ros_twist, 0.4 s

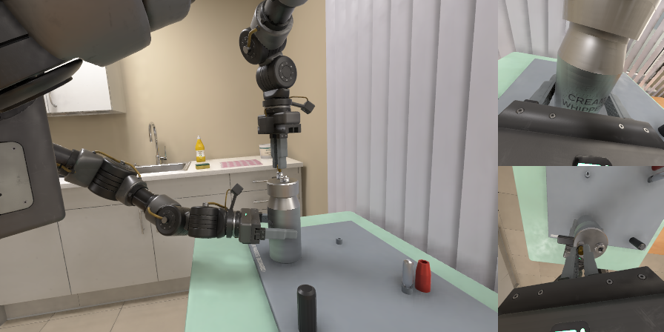R 556 -261 247, 0 0 -100, -45 -89 0, 11. L 545 -283 91, 55 -83 -12, -84 -55 0, 79. Base. Camera 12 -521 339, 83 53 -16, 53 -84 -6

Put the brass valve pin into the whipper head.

right_twist: {linear: {x: 0.000, y: -0.001, z: -0.012}, angular: {x: 0.00, y: 0.00, z: 0.00}}
right_gripper: {position: 0.000}
left_twist: {linear: {x: 0.000, y: 0.000, z: 0.000}, angular: {x: 0.00, y: 0.00, z: 0.00}}
left_gripper: {position: 0.069}
cmd_vel: {linear: {x: 0.000, y: 0.000}, angular: {z: 0.000}}
